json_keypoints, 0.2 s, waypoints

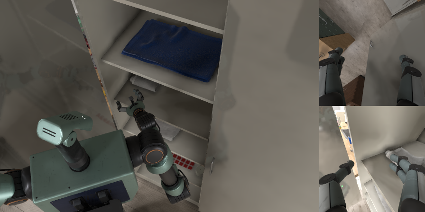R 501 -215 427, 92 19 -34, 24 -96 12, 83, tips 0 -51 145, 12 49 147, -12 50 147. L 314 327 594, 0 0 -100, 0 -100 0, 126, tips 0 75 145, 12 -74 147, -12 -74 147. Camera -436 -177 1691, 55 -11 -83, -29 -96 -6
{"right": {"points": [390.4, -237.4, 467.8, 488.6, -165.0, 420.9, 513.5, -264.7, 433.4], "thumb": [0.0, -50.9, 145.5], "index": [11.5, 49.5, 146.6], "middle": [-11.5, 50.0, 146.5]}, "left": {"points": [314.2, 327.4, 714.2, 314.0, 254.2, 594.3, 314.0, 400.3, 594.1], "thumb": [0.0, 75.1, 145.4], "index": [11.5, -74.1, 146.5], "middle": [-11.5, -74.1, 146.5]}}

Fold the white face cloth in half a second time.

{"right": {"points": [385.2, -235.6, 466.0, 481.2, -159.3, 420.2, 509.8, -258.7, 433.2], "thumb": [0.0, -51.4, 145.3], "index": [11.5, 49.9, 146.5], "middle": [-11.5, 50.3, 146.4]}, "left": {"points": [313.2, 327.2, 714.4, 313.2, 254.0, 594.5, 313.2, 400.1, 594.3]}}
